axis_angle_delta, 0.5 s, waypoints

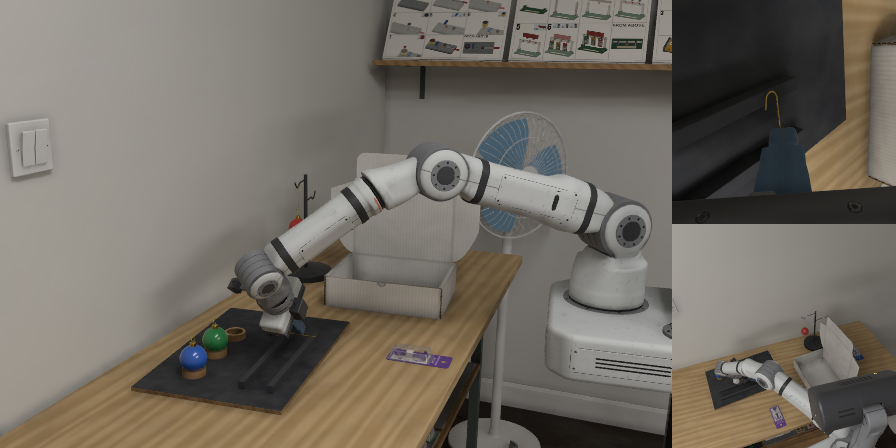R 651 216 48, -8 -69 -72, -7 -71 70, 0. Base. Camera 174 1505 612, 29 -93 -25, -96 -30 1

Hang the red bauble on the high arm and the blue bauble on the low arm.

position: 0.0 0.1 -0.4; rotation: 0.13 -0.09 0.99 0.7; gripper: 0.8
